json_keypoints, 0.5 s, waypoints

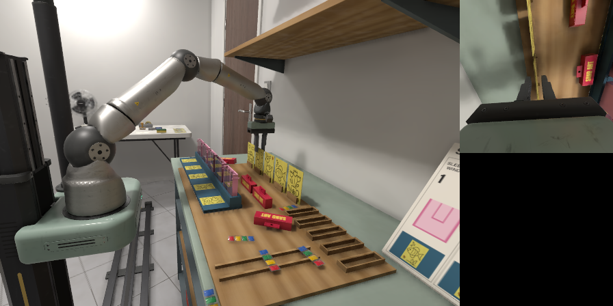R 633 257 122, 0 0 -100, -100 -2 0, 21. Base. Camera 219 -665 364, 28 93 -26, 96 -28 3
{"arm": {"points": [632.8, 257.4, 241.5, 653.0, 257.7, 121.5, 612.2, 256.7, 121.6]}, "base": [0.0, 0.0, 0.000]}

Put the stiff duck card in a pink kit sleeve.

{"arm": {"points": [632.6, 257.4, 240.4, 642.8, 257.6, 120.4, 622.8, 257.1, 120.4]}}
